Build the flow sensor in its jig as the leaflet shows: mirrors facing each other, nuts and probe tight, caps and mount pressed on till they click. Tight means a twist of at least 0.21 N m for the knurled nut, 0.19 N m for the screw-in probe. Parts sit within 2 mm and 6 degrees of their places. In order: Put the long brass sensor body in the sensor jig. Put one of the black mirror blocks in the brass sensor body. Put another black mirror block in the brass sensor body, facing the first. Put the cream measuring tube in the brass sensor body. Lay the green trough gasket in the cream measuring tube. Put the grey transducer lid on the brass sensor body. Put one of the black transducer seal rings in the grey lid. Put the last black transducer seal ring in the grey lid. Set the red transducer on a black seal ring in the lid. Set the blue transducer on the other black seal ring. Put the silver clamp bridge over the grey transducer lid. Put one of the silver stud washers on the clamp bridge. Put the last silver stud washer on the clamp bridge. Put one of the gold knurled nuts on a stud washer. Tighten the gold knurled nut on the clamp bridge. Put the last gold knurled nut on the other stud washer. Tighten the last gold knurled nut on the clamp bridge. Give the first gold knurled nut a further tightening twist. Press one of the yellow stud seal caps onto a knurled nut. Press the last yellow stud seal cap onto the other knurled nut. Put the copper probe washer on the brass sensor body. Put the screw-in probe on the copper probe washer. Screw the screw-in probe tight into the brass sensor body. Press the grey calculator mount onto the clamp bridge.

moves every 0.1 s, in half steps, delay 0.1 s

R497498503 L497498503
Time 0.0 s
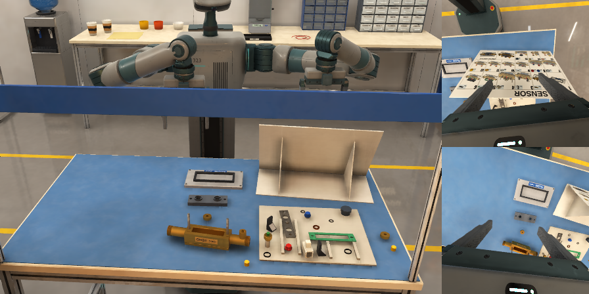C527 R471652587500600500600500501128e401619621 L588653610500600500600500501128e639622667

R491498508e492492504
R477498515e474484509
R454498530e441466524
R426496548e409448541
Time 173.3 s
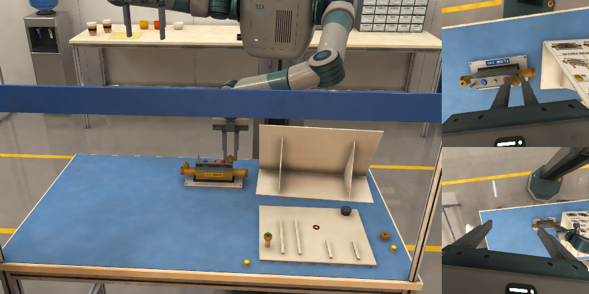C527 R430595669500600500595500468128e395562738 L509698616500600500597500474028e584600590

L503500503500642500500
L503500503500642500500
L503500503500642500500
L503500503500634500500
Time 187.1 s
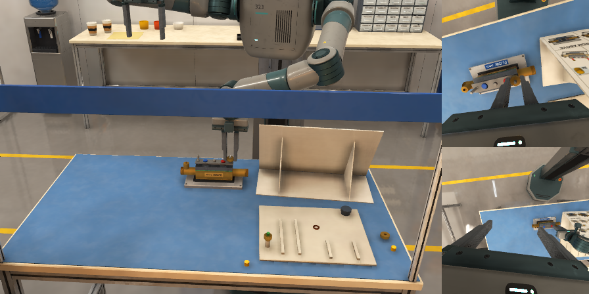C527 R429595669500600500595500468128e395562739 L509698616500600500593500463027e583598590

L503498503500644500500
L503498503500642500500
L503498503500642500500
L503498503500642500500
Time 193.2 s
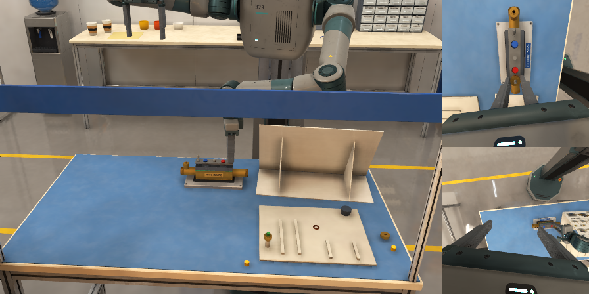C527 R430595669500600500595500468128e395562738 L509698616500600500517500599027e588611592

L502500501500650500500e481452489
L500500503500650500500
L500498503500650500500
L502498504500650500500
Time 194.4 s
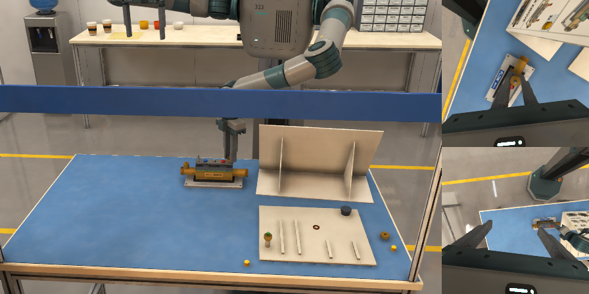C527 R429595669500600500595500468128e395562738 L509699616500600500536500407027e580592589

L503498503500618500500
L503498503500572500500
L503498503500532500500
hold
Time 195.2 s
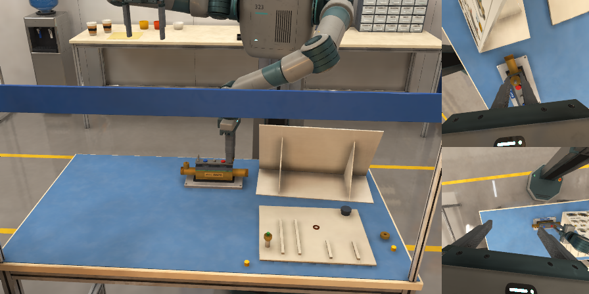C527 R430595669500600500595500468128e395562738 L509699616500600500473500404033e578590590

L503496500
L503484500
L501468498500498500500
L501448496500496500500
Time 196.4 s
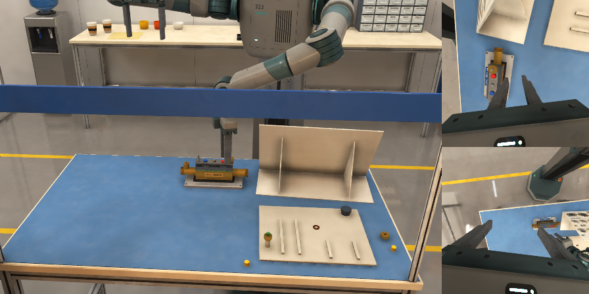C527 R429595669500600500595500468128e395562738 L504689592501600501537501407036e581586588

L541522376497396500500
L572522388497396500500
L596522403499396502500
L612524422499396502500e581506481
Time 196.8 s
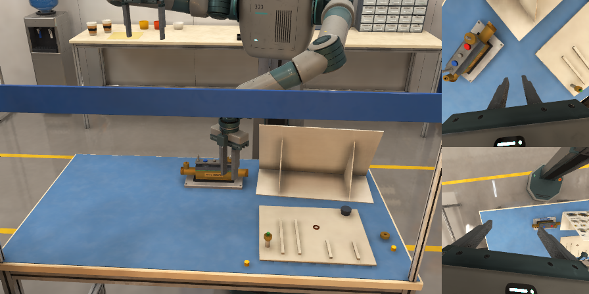C527 R429595669500600500595500468128e395562738 L511693571501600501584500446036e588590587

L623522434497396500500
L629522446498398499500
L632522454498398499500
L634522458500396500500
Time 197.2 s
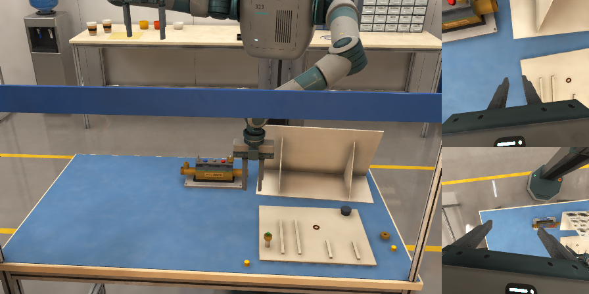C527 R430595669500600500595500468128e395562739 L531698559500600500600500505036e605590584

L634524461500396500500
L636524459500396500500
L634524458500396500500
L634522458500396500500
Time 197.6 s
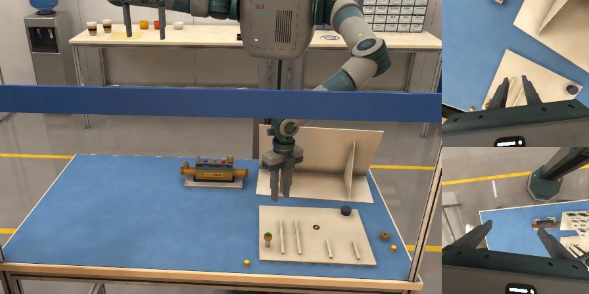C527 R430595669500600500595500468128e395562739 L554702552500600500579500562036e623591584

L634522461500396500500e582506511
L634522461500396500500
L634522458500396500500
L636522459500396500500
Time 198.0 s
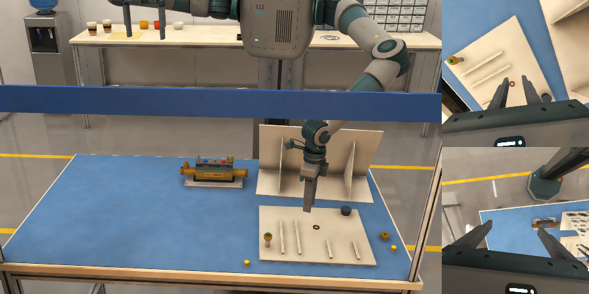C527 R430595669500600500595500468128e395562739 L577706545500600500528500596036e637592586

L634522458498398499500
L636524459498398499500
L633522460498398499500
L633522460500398500500
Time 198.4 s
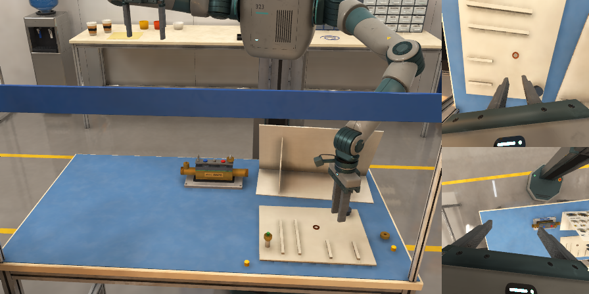C527 R430595669500600500595500468128e395562739 L599710538500600500467500594036e649595590

L626522462500402500500e531518516
L612518466498412499500
L595516470498426499500
L572512479498444499500
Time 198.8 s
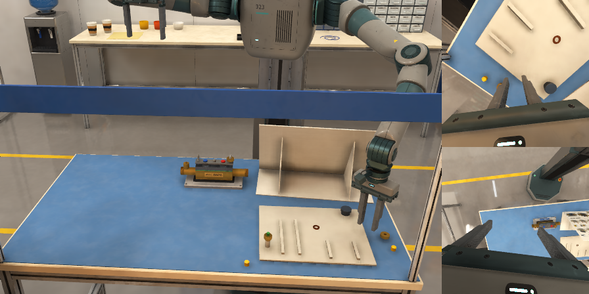C527 R430595669500600500595500468128e395562739 L620714531500600501422500562036e654598592

L551508485498460499500
L532504493498476499500
L518500497500488500500
L510498501500494500500
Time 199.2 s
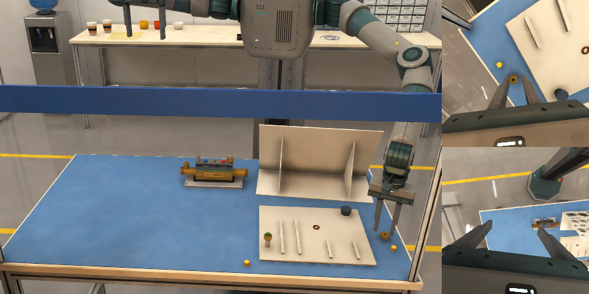C527 R430595669500600500595500468128e395562739 L628716528500600500409500542036e655600593

hold
L502498501
hold
hold
hold
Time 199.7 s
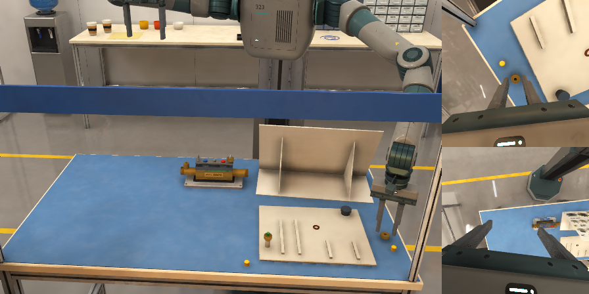C527 R430595669500600500595500468128e395562739 L629716528500600500409500541036e655600593

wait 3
L500498503
hold
hold
L502508504
L502518504497500500500
L502524504
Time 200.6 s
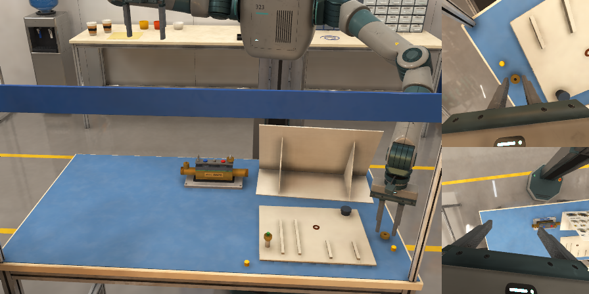C527 R430595669500600500595500468128e395562739 L629717528500600500409500541036e655601593

L500522503
hold
hold
hold
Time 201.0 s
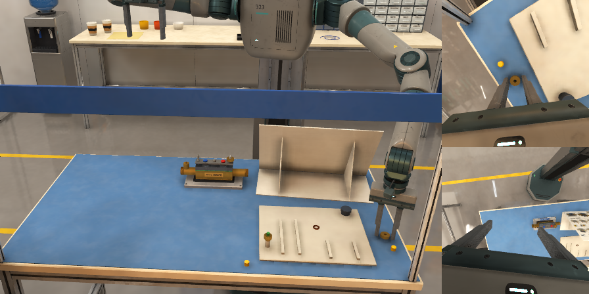C527 R430595669500600500595500468128e395562739 L629720528500600499409500541036e654603594

L500498503500500500486
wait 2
L502498501
L502498501500500500493
L502498501500500500504
hold
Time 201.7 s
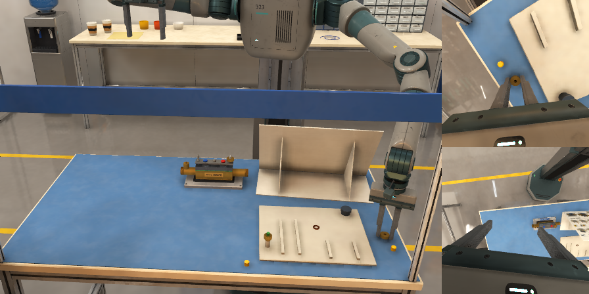C527 R430595669500600500595500468128e395562739 L629720528500600500409500541028e654603594

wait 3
L500484503
L500468503
L493444505499498502500
L478430510502496501500
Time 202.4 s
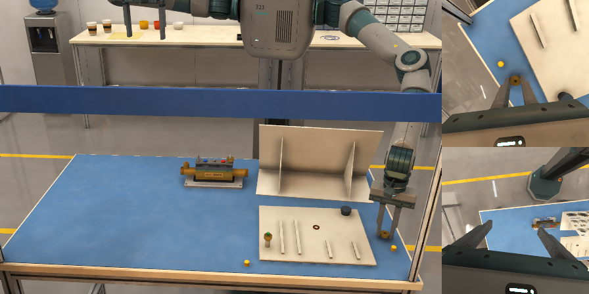C527 R430595669500600500595500468128e395562739 L629717528500600499409501541028e656599594

L448426519502488501500
L417436530502480501500
L393452538500474500500e473462480
L380466541500472500500e455470476
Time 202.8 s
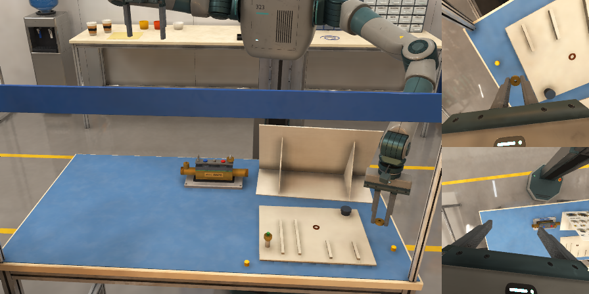C527 R430595669500600500595500468128e395562739 L619706532500600499406500533028e657591592

L373476543500472500500
L372482544502470501500
L373484545502470501500
L373484545502470501500
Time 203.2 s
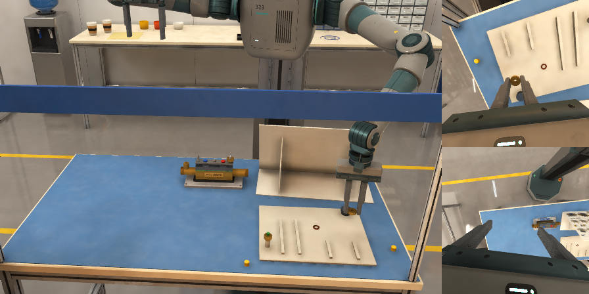C527 R430595669500600500595500468128e395562739 L598702538500600499401500517028e648588588

L373484545500470500500
L371484546500470500500e413494479
L371484546500470500500e405494480
L372484544502470501500e402494483
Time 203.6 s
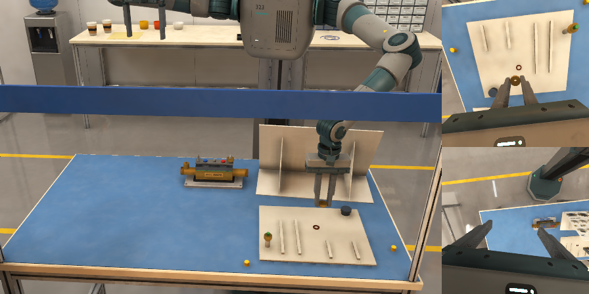C527 R430595669500600500595500468128e395562739 L575700546500600499400500499028e634586584

L373486543502470501500e401500488
L375484544499470502500e401506490
L373484545499470502500e397504495
L373484545499470502500e396508499
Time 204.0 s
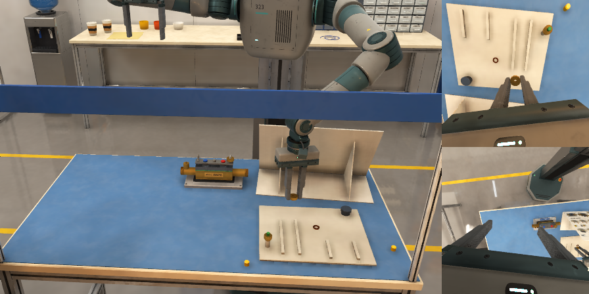C527 R429595669500600500595500468128e395562739 L553698553500600500402500481028e618586583

L373484543500470500500e391508505
L373486545500470500500e387510510
L374486548500470500500
L375484552499470502500
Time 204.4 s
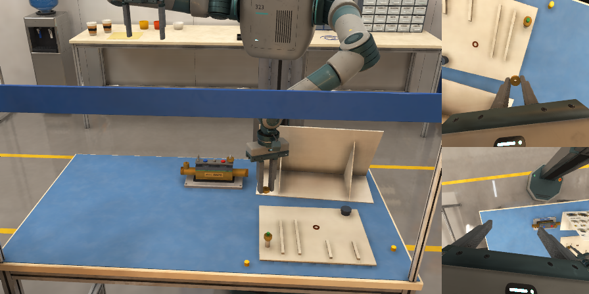C527 R429595669500600500595500468128e395562739 L531696560500600500407500463028e600586584

L380484559499470502500
L385484566499470502500
L390484575500470503500
L397484583500470503500
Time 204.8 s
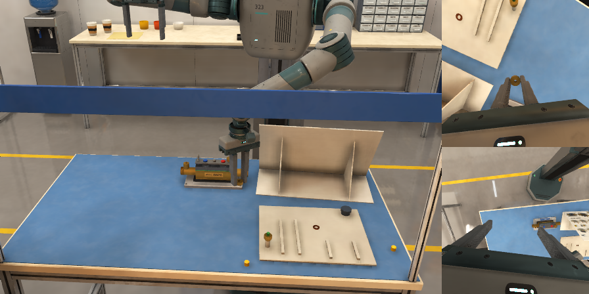C527 R429595669500600500595500468128e395562739 L510693570500600499415500447028e583587588

L405484595500470500500
L416484604500470500500
L428484614500470500500
L438484621502470501500e432486532
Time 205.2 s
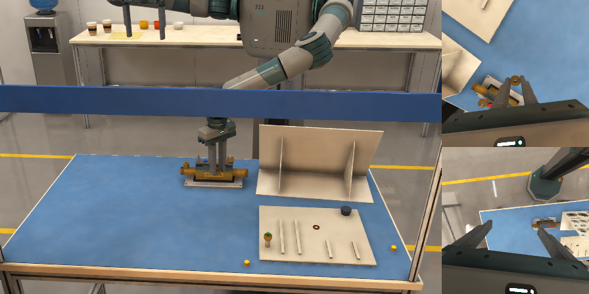C527 R429595669500600500595500468128e395562738 L493691586500600499426500433028e569586593

L447484623502470501500e437486531
L452484619502470501500
R504498501 L459486609500474500500
L467490592500478500500
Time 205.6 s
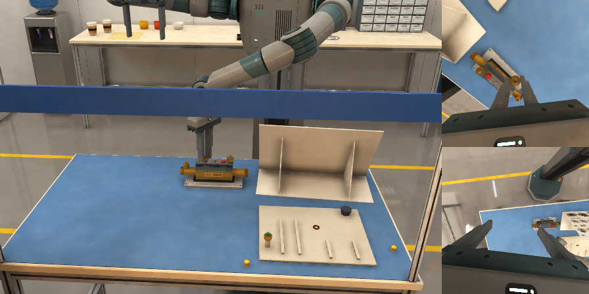C527 R430595669500600500595500468128e395562738 L484689606500600499439499421028e559584598

L475496570500484500500
L483502551502488501500
L492504532
L499504517502496501500
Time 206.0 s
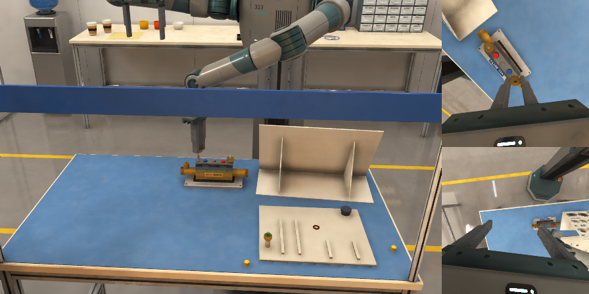C527 R429595669500600500595500468128e395562738 L479689618500600499447499415028e554584601

L502502507
hold
hold
L502498501
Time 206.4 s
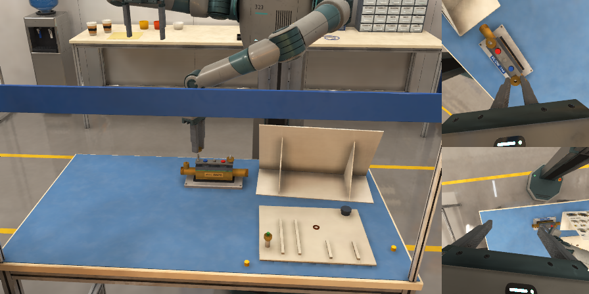C527 R430595669500600500595500468128e395562738 L478689619499600500448500415028e554584602

hold
hold
hold
hold
L504498501
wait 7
L503504500498498499500
L503512497
L503516500
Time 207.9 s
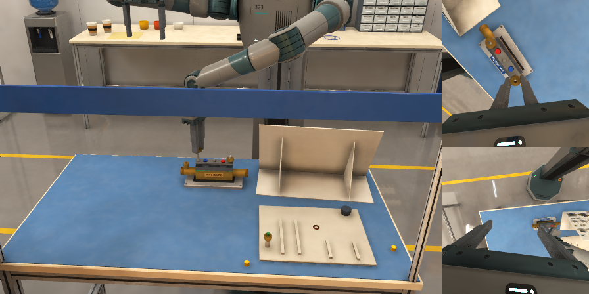C527 R430595669500600500595500468128e395562738 L479690619500600500449500414028e553585602

L503518500
L503524503
L503530503
L503530503
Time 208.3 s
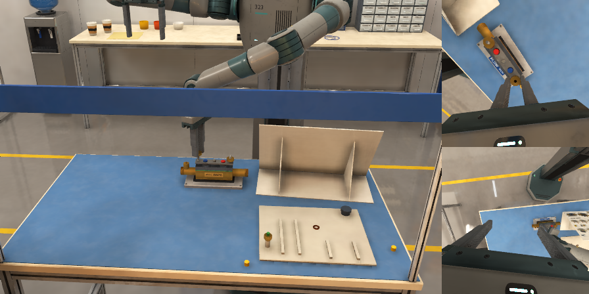C527 R430595669500600500595500468128e395562738 L479695618500600499449500414028e553588603

L503522500
L503512500
hold
hold
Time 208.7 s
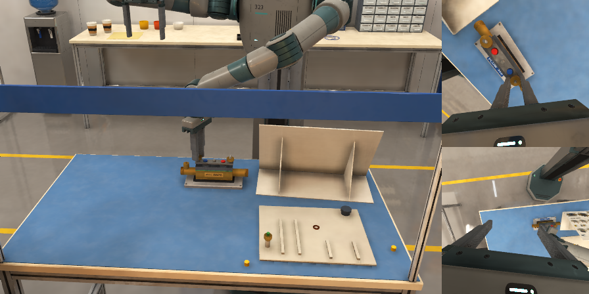C527 R430595669500600500595500468128e395562738 L478698618500600499449499414028e553590603

L504500501500548500500
L504500501500594500500
L504500501500630500500
L504500501500640500500
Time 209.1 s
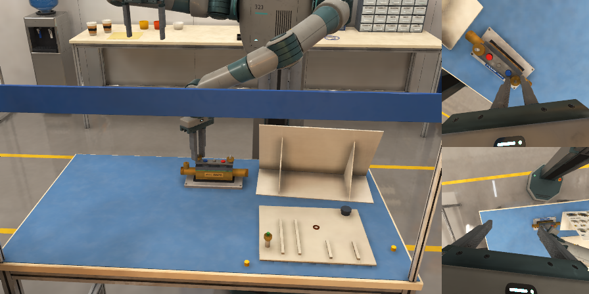C527 R429595669500600500595500468128e395562738 L478698618500600499418500443028e553591603

L504500501500644500500
L504500501500644500500
L503500503498644499500e489500507
L502500501498644499500
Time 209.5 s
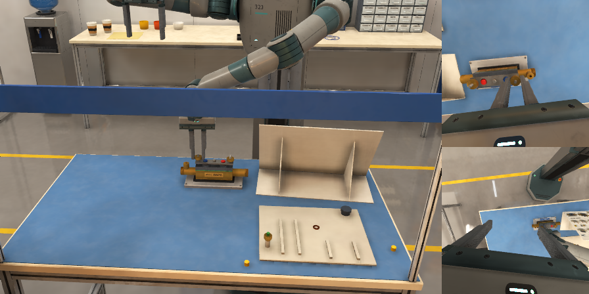C527 R430595669500600500595500468128e395562738 L479698618500600499403500523028e553591603

L502500501500644497500
L502500501501644498500
L502500501500646500500
L502500501500646500500
